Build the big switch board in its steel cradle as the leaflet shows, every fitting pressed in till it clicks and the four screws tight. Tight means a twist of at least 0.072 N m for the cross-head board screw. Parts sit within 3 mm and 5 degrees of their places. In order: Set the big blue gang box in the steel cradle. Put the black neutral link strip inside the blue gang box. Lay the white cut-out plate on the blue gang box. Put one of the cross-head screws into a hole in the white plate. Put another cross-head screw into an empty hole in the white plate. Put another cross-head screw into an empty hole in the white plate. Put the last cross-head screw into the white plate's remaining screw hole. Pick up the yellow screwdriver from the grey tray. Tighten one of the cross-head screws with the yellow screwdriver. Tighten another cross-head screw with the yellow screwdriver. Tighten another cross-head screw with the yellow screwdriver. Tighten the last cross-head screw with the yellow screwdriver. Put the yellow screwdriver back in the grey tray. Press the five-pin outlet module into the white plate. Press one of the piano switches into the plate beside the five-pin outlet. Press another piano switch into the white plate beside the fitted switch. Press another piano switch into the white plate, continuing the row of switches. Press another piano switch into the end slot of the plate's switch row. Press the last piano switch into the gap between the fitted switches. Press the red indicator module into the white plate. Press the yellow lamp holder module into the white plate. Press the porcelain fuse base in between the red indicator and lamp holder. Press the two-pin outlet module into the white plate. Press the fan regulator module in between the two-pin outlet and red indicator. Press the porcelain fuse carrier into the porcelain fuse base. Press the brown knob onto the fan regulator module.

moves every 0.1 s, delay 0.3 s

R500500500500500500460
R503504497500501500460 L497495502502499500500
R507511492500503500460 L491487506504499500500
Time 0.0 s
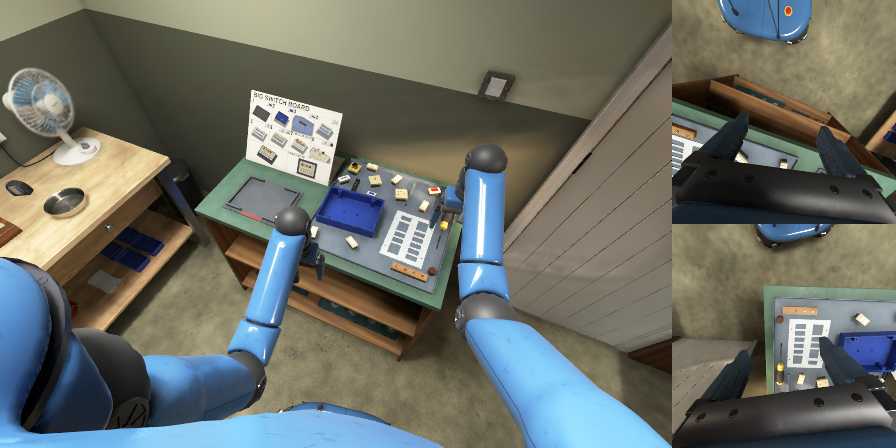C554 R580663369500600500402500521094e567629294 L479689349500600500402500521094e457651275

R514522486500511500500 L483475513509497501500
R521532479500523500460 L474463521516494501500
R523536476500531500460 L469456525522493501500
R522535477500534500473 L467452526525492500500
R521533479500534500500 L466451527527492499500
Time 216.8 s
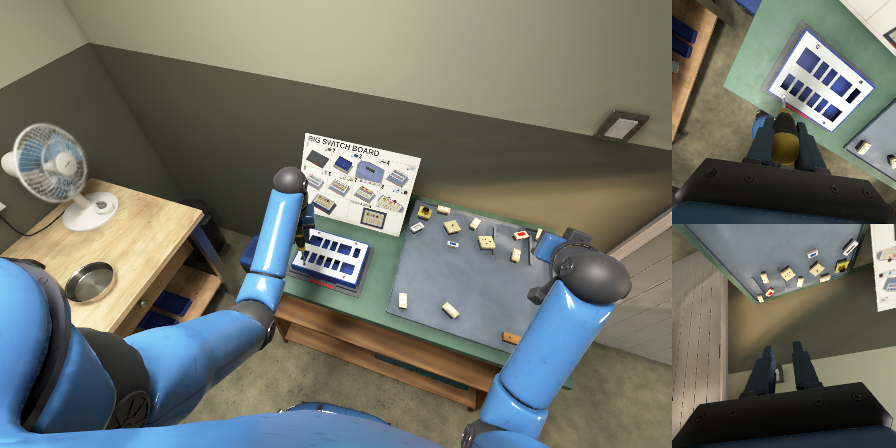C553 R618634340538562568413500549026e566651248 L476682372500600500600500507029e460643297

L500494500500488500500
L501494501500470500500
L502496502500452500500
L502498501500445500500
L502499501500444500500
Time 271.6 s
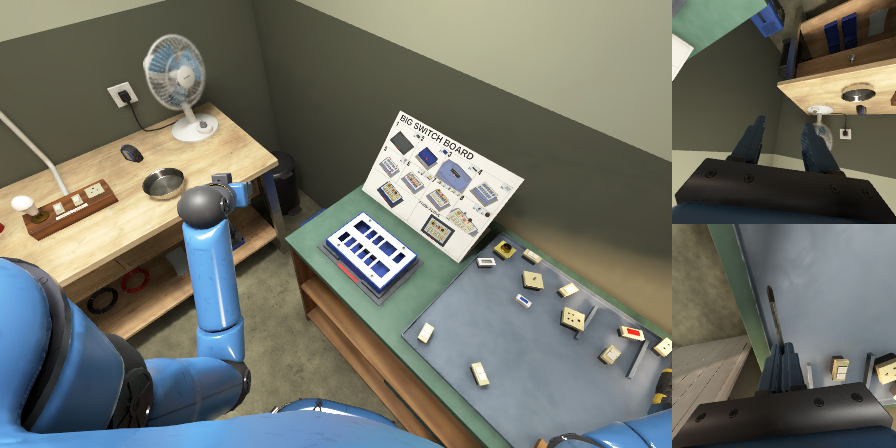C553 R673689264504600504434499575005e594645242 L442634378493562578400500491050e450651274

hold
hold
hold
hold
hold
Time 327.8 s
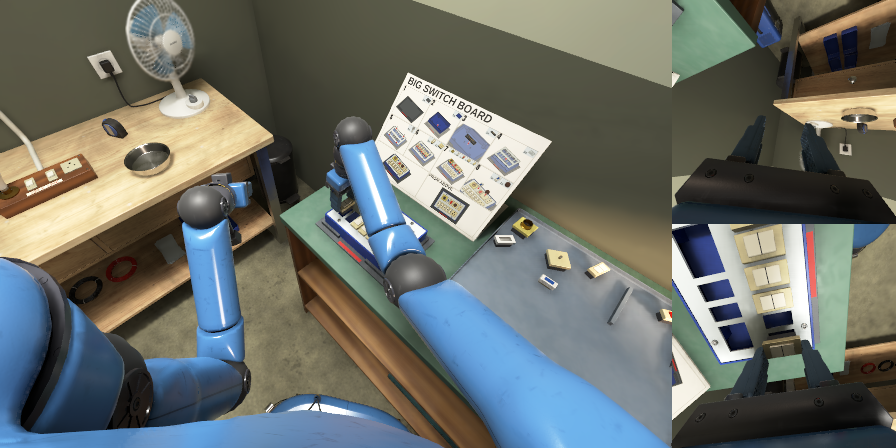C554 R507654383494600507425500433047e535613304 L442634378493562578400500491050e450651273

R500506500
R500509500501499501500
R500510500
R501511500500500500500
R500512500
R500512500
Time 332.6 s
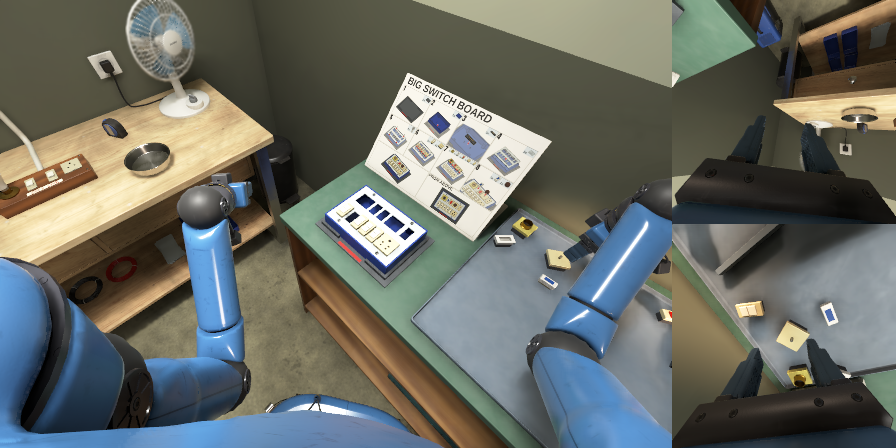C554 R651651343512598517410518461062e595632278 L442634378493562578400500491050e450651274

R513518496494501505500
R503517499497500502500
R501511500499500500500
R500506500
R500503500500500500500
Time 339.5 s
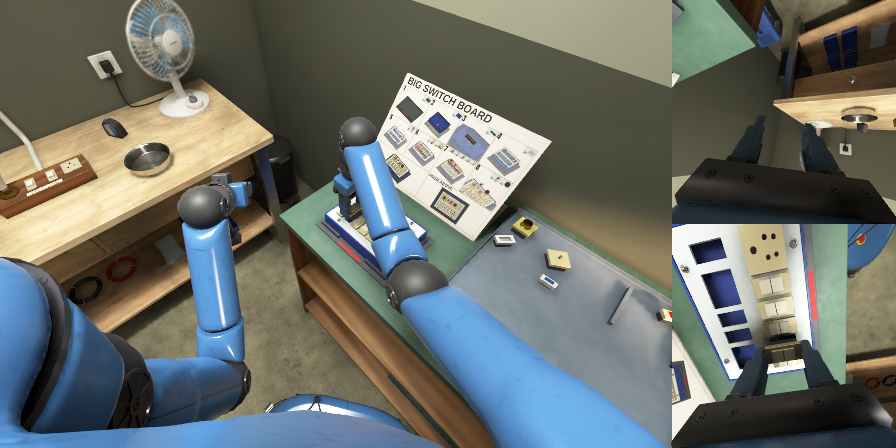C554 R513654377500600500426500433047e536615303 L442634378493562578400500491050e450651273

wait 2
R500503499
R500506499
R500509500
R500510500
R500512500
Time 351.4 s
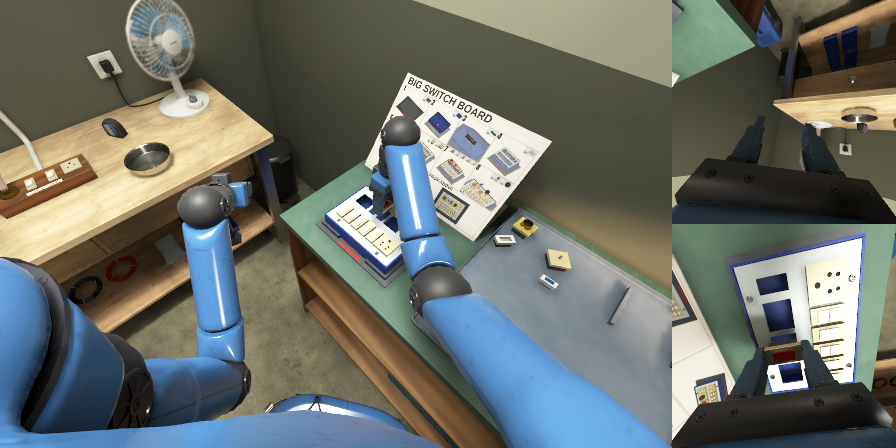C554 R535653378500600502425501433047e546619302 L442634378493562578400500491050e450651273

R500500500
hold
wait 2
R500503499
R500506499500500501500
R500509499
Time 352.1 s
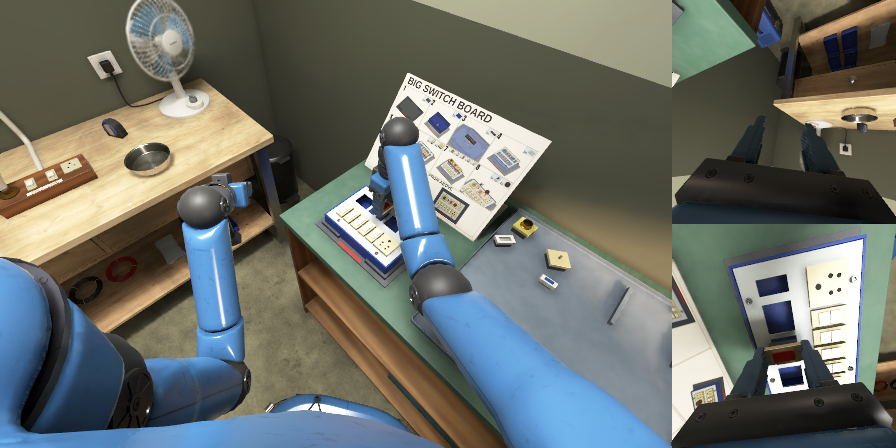C554 R535654378500600500425500433047e546619303 L442634378493562578400500491050e450651273

R501511499
R501512499
R500512500
R500512500
R500513499
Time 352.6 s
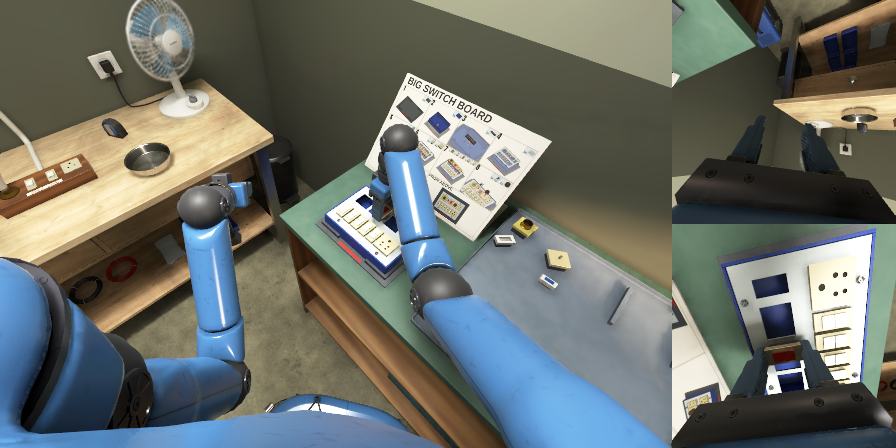C554 R535659378499600500425499433047e547620302 L442634378493562578400500491050e450651273

R500514499
hold
hold
hold
R501507499
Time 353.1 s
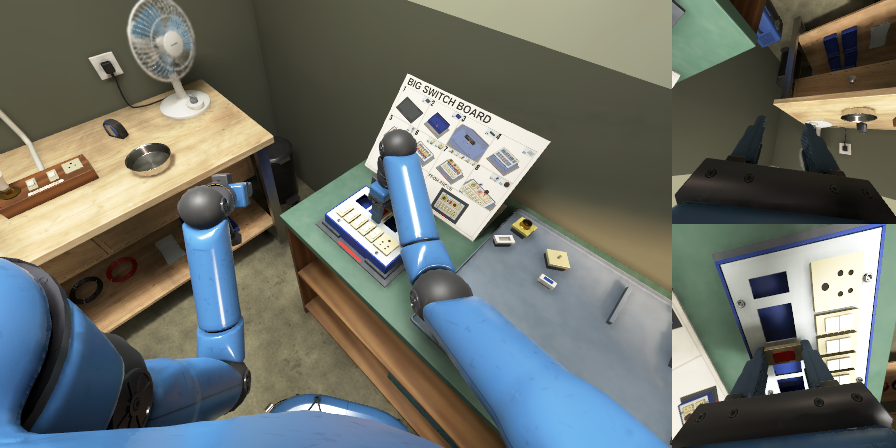C553 R535661379499600501425500433047e547621302 L442634379493562578400500491050e451651274

R501501499500500500510
R500500499500500500509
hold
hold
hold
hold
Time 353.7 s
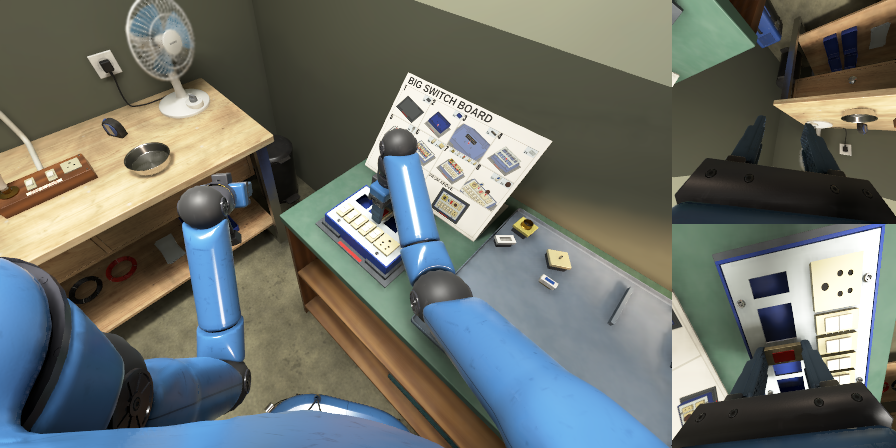C554 R535661378499600500425500433047e547621301 L442634378493562578400500491050e451651273

hold
hold
R501488501503500500500
R505478500507500501506
R519477495513500502500
R535480488518500501500
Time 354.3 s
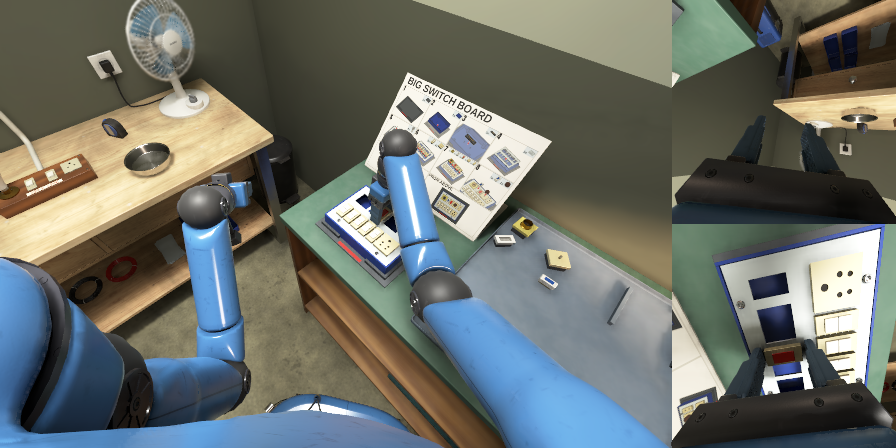C554 R535661378499600500425500433056e547621301 L442634378493562578400500491050e450651273

R548487481516501500500
R556495477510502498500
R560500476506502497500
R561501475504502496500
R560500475503502496500
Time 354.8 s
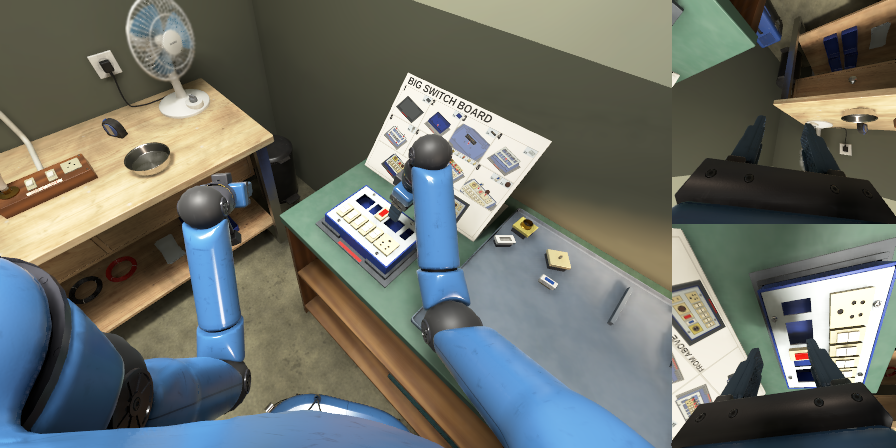C554 R549650373498597525425515436062e554633290 L442634378493562578400500491050e451651274

R561500475501502496500
R563501479499503495500
R564500486499503495500
R564500497497503497500
R563501507495502498500
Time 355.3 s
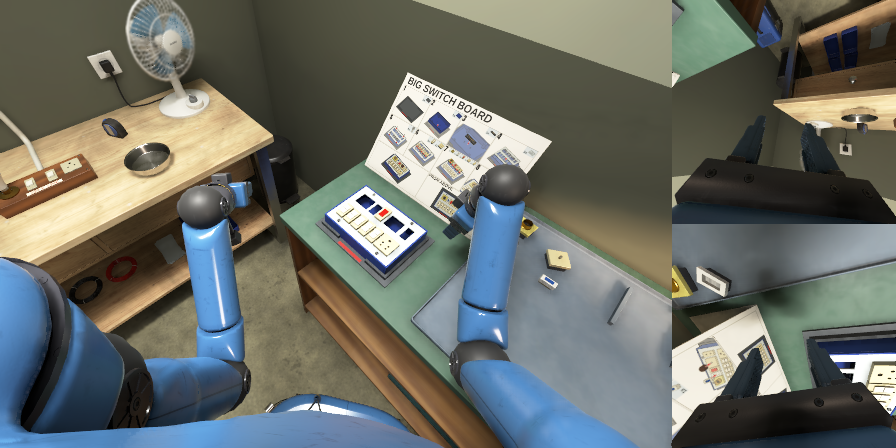C554 R582650360505594532424525440062e566641277 L442634378493562578400500491050e451651273

R557501518492502500500
R551500527489502502500
R539501526488501504500
R526504520489501504500
R519505516490501504500
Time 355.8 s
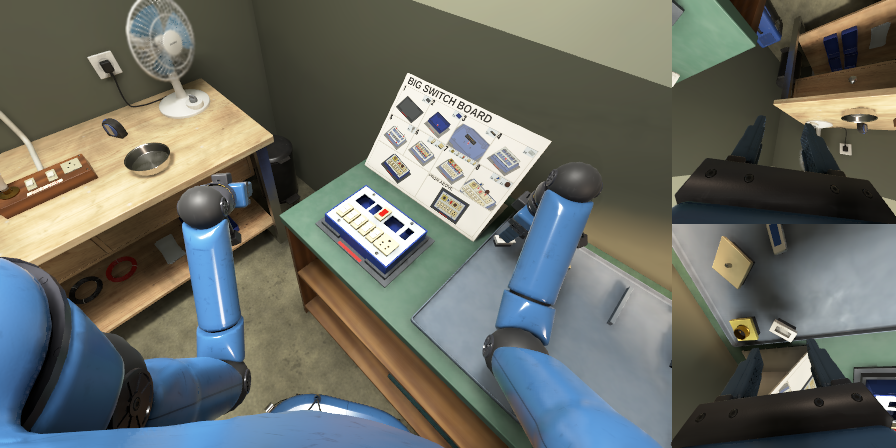C553 R616651360510596525422523441062e581634283 L442634378493562578400500491050e450651274

R517505514491501505500
R513510511493500504500
R507517506
R502518503499500500500
R500512502
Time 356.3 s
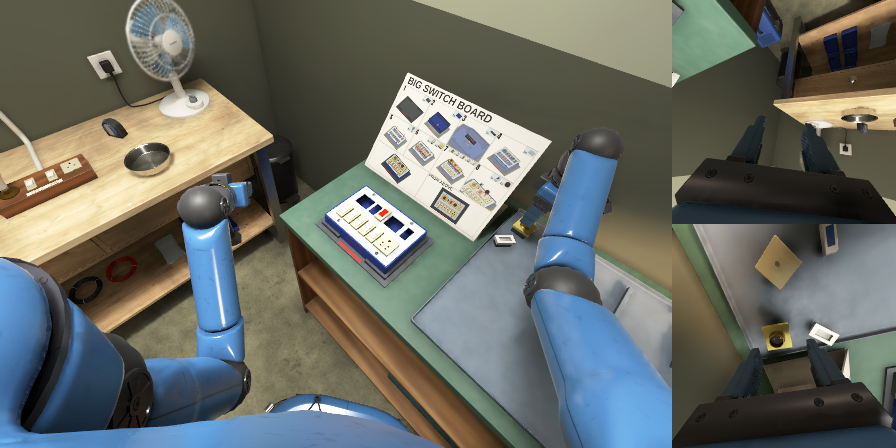C554 R632653371501600504420503440062e594611300 L442634378493562578400500491050e451651273

R499506501
R499503500
hold
R500500500
hold
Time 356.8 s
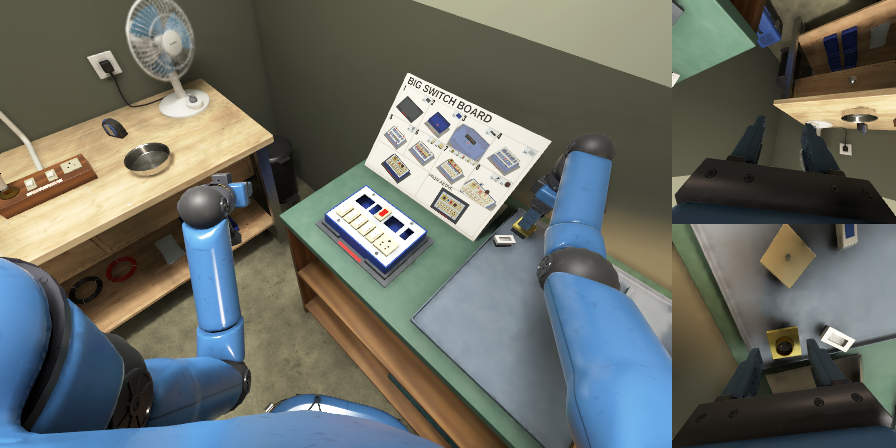C554 R634660373500600500420500440062e596606303 L442634378493562578400500491050e450651273

R500500500
R500500500
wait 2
R500505500
R499511500
R499514500
R500514500
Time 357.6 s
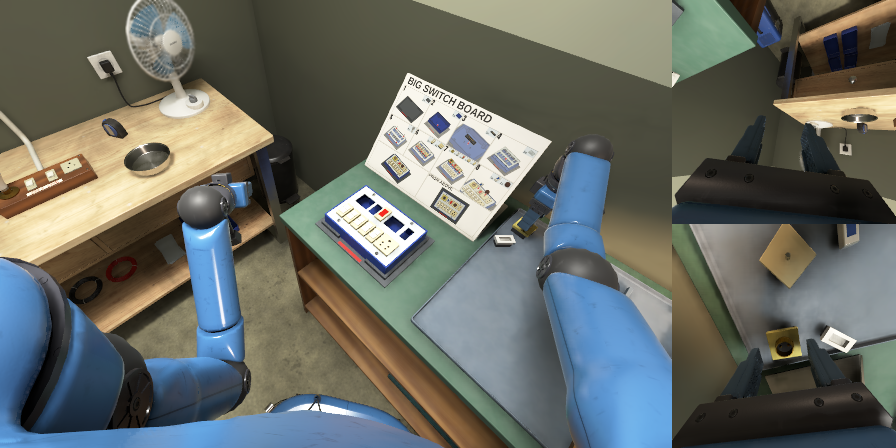C554 R634661373500600500420500440062e596606303 L442634378493562578400500491050e450651273

R500510500
R500506500
R500503499
hold
hold
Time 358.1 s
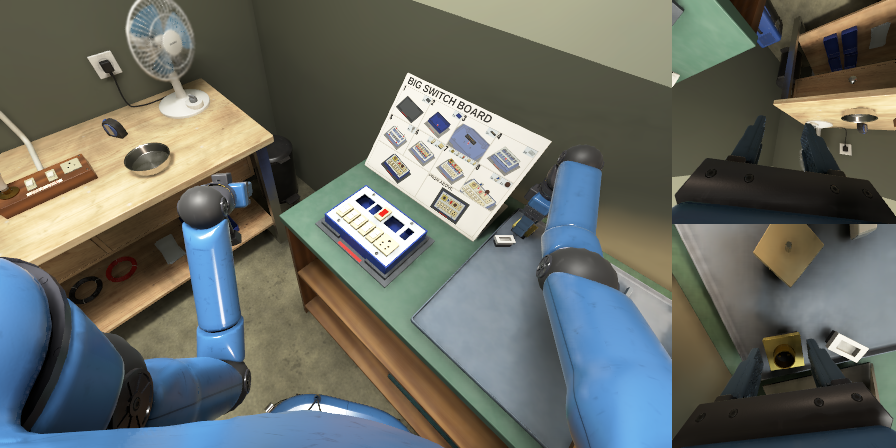C554 R633668373500600500420500440062e595606303 L442634378493562578400500491050e450651273

R500499500500500500460
R500500500500500500460
R500500500500500500460
hold
R500499500500500500460
R500499500500500500490
R500499500500500500490
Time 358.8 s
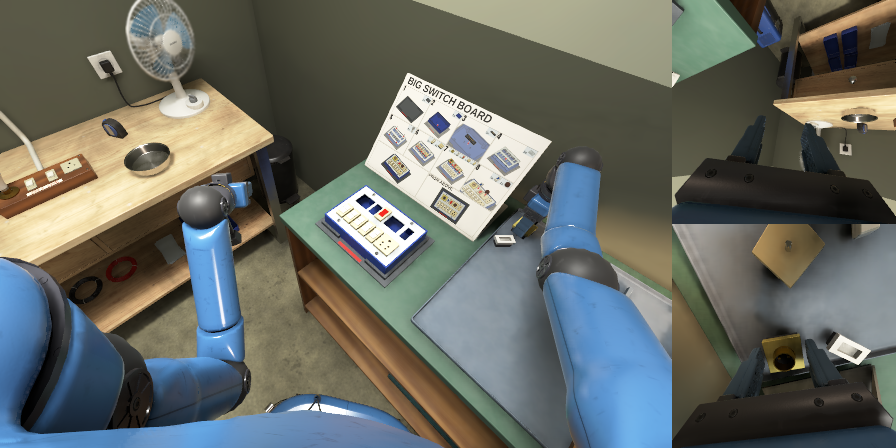C554 R633669373500600500420500440051e595606303 L442634378493562578400500491050e450651273

R500499500500500500490
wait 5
R499489500
R499476499
R497468497503498498500
R495464495506496496500
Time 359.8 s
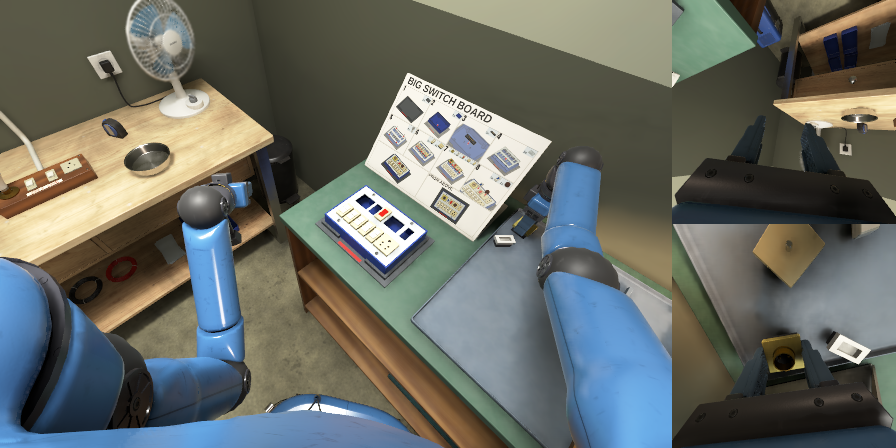C554 R633668373500600500420500440047e596605303 L442634378493562578400500491050e450651273

R492464492508495496500
R487475487509493495500
R482488481510491493500
R479493477511490492500
R474494474511488492500
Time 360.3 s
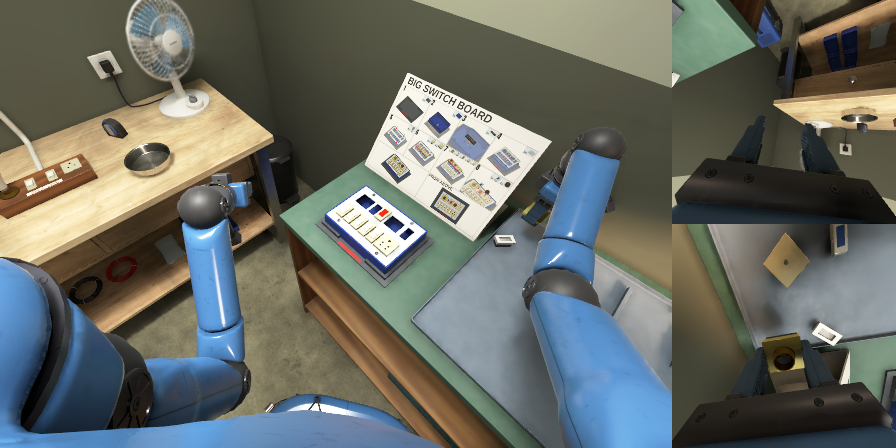C554 R631650370505599511424511436047e592614298 L442634378493562578400500491050e450651273

R463497467509484491500
R452499465507480491500
R444500471504477493500
R439500484501475494500
R436501500499475495500
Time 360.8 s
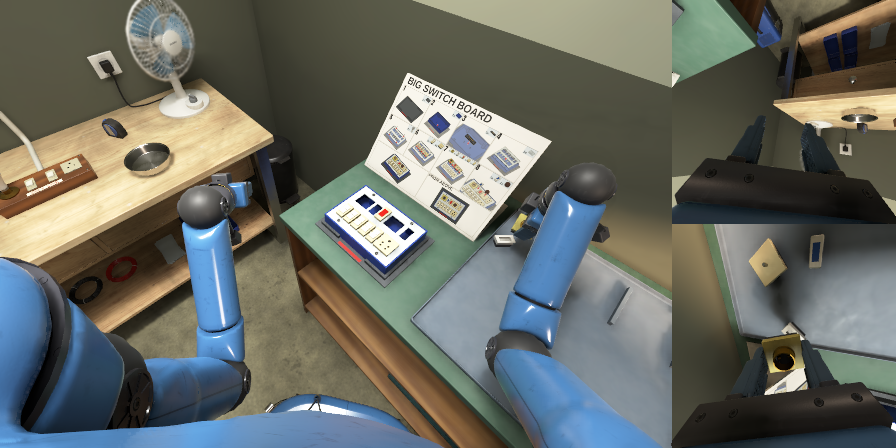C554 R615647355516593533446536424047e580636280 L442634378493562578400500491050e450651273

R437501514498474496500
R440501526498473496500
R442501534497474496500
R444501536495475496500
R445500537494475496500
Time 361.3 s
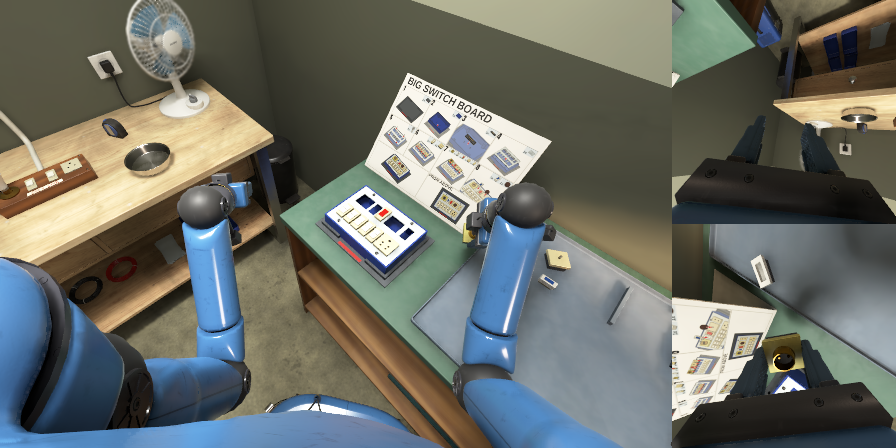C554 R581647354508592539490540409047e566645270 L442634378493562578400500491050e450651274

R445500537493475496500
R446500535491476496500
R447500534489478496500
R451500531488481497500
R462500524488486498500
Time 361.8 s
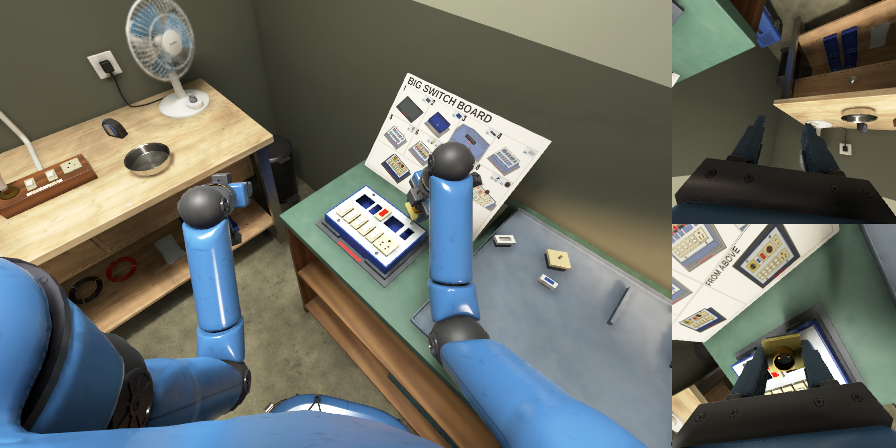C554 R551647373499596529537528411047e556635286 L442634378493562578400500491050e450651273

R471501518488490498500
R475502515489492498500
R479506512492493498500
R484512510496495499500
R491513506
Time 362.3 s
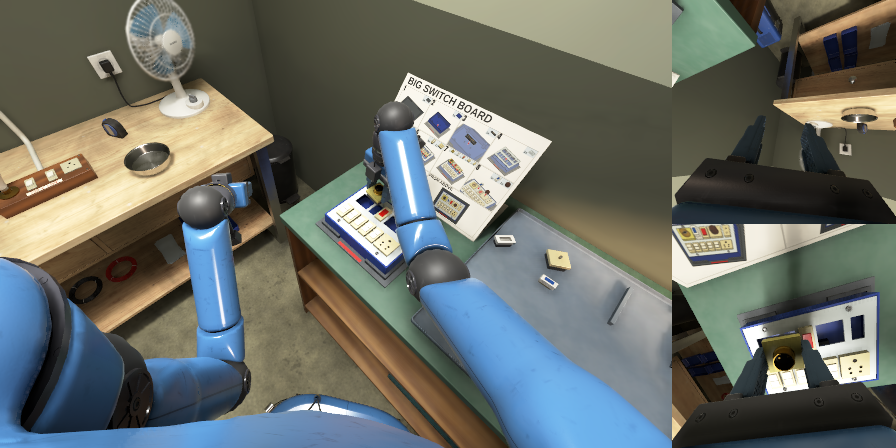C554 R529648387499600505562505422047e545613307 L442634378493562578400500491050e451651273

R497510502
R500506500
R501503500
R500501500
hold
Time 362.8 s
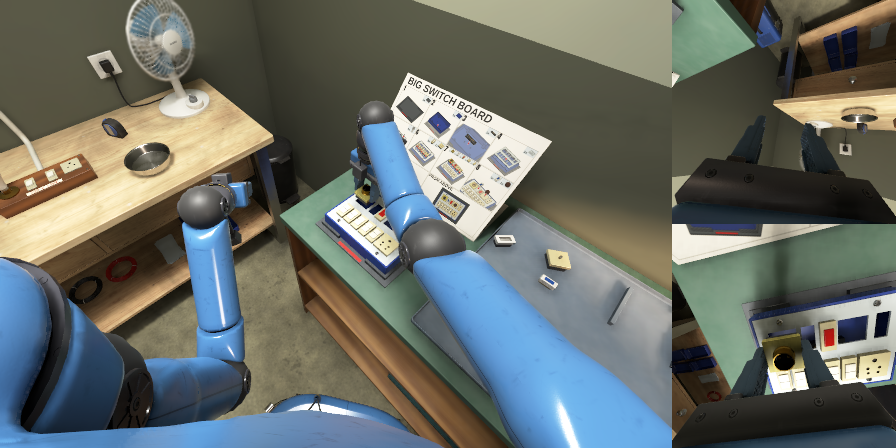C554 R523654391500600500566500425047e540600313 L442634378493562578400500491050e451651273

hold
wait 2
R500503499500499500500
R500507499
R500509500
R500510500
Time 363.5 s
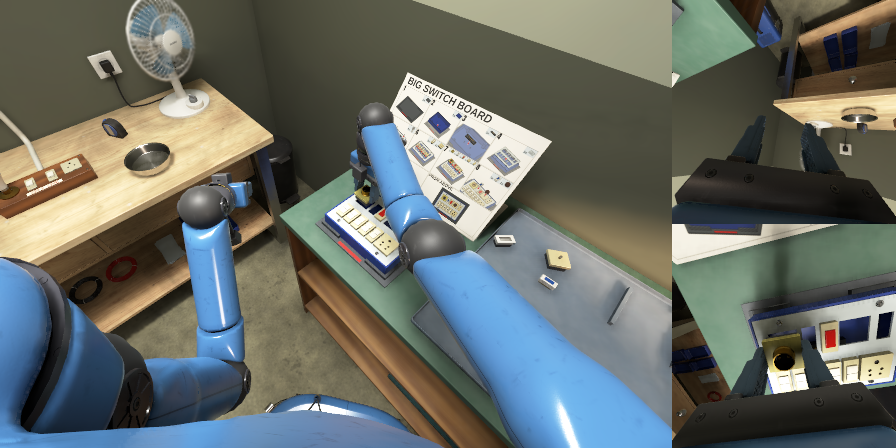C554 R523654391500600500566500425047e540601313 L442634378493562578400500491050e450651273

R500511500501500500500
R500513500
R500512500
R500513499
R500514499
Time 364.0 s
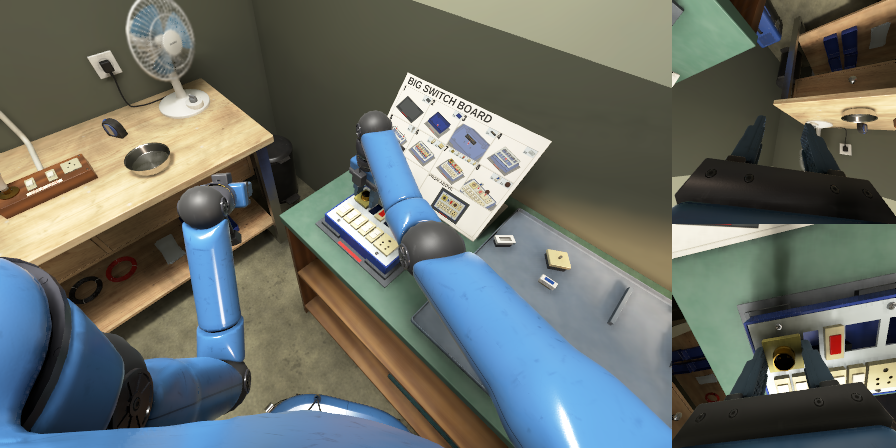C554 R523660391500600500567500426047e540602312 L442634378493562578400500491050e450651273

hold
hold
hold
R500507500
R500501500499500500510
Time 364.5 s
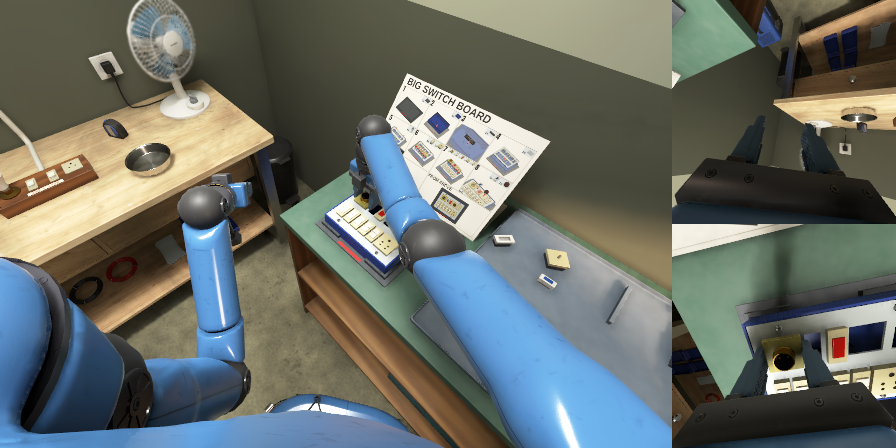C553 R523661392500600501567500426047e540601314 L442634379493562578400500491050e451651274

R500500500500500500509
hold
hold
hold
hold
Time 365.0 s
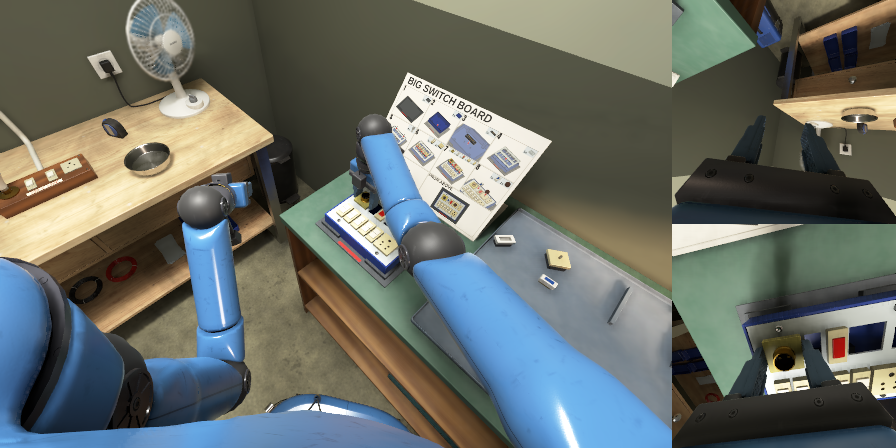C554 R523661391500600501567501426056e540602312 L442634378493562578400500491050e450651273

hold
hold
hold
R501489499
R504479498500501500506
R516478492501508500500
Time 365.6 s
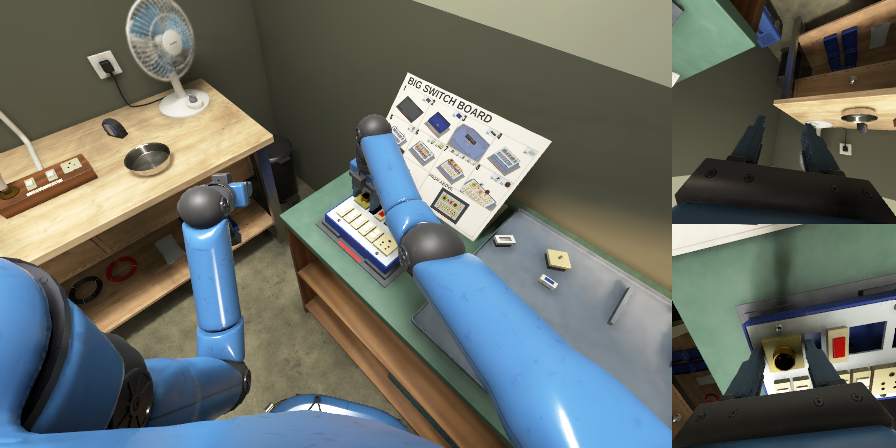C554 R523661391500600500567500426056e540602312 L442634378493562578400500491050e450651273

R528482485502516501500
R536487481505521502500
R541494480509526503500
R544499478511529503500
R546500477511532504500
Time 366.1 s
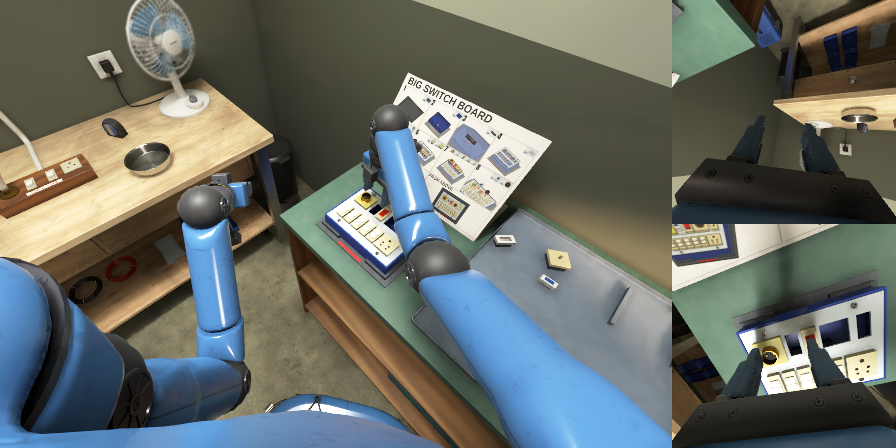C554 R532651387499600504554504416062e544610309 L442634378493562578400500491050e451651273

R547500477509535505500
R546500477507536506500
R545500477506536507500
R545501477505535508500
R545500477504535508500
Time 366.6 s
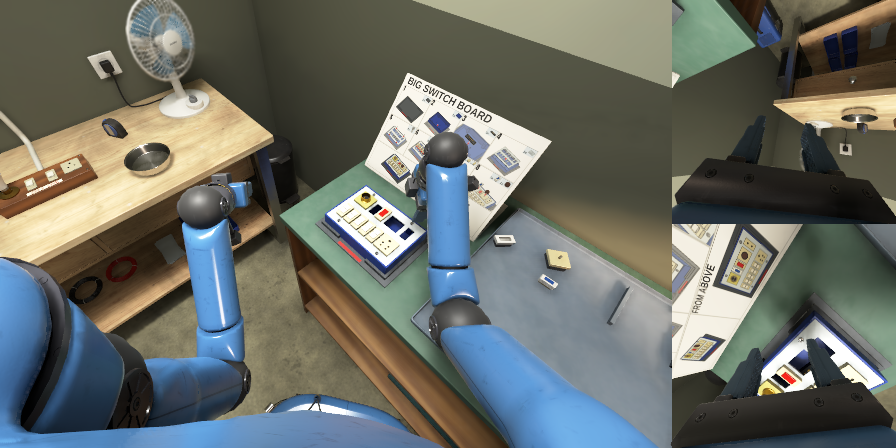C553 R557650374500597524496524403062e556631292 L442634378493562578400500491050e450651274

R545500477504536508500
R546500478503536508500
R549500479503535508500
R552500483503535508500
R554500495502534509500
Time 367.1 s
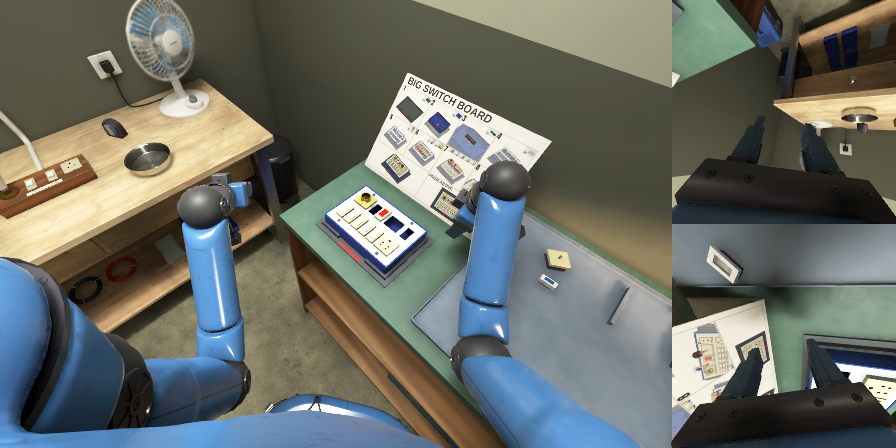C554 R581650361504595532432526431062e565640279 L442634378493562578400500491050e450651274

R553501507499532509500
R544508515493527510500
R530515517488520510500
R515518511487511507500
R503518503490503504500
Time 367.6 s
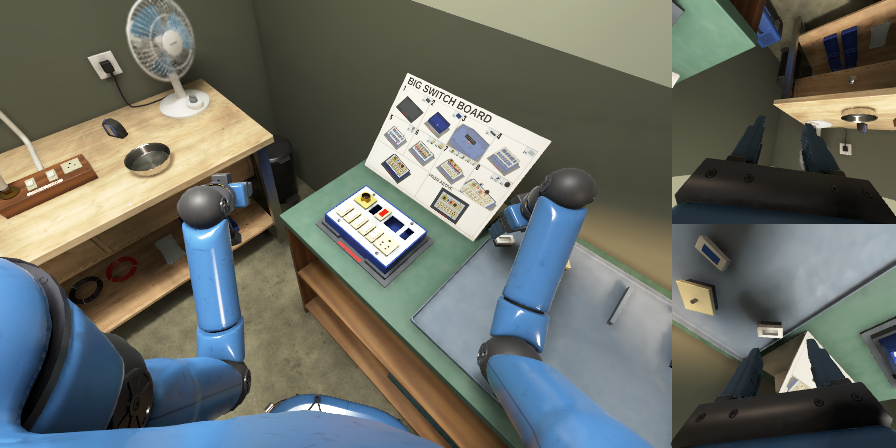C553 R610651359508596528402512487062e577638278 L442634378493562578400500491050e450651274

R499514499494500502500
R499508499
R499504500
hold
R500501500
